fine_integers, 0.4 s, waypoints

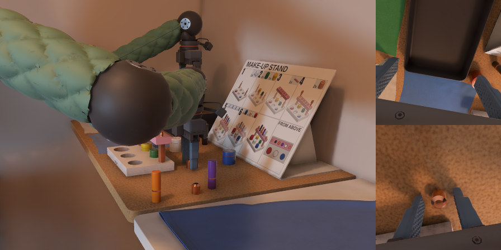R 701 -202 18, 0 0 -100, 0 -100 0, 42. L 859 174 174, 0 0 -100, 0 -100 0, 110. Base. Camera 282 -1177 354, 38 90 -22, 92 -39 0
70097,-20162,1763,-31405,-11,-58,4174,85926,17421,17422,-31389,-10,35,11000,0,0,0

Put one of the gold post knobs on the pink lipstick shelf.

70152,-20145,1717,-31388,-18,-24,0,85942,17431,17407,-31399,-11,24,11000,0,1,0
